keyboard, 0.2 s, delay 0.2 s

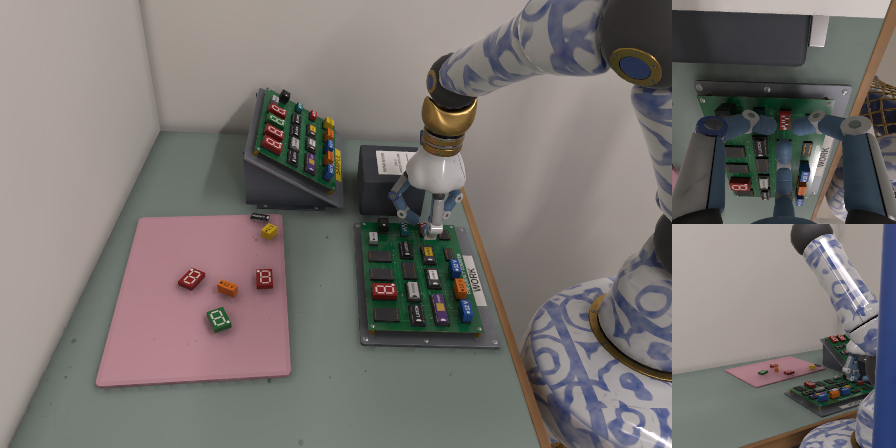R 176 555 688, -1 100 -2, 89 0 -46, 20, tips 0 -18 133, 15 9 132, -16 9 132. Base. Camera 594, 4 63 78, 100 -6 0

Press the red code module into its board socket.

> x14 thumb 0 2 0 index -2 -2 0 middle 2 -1 0
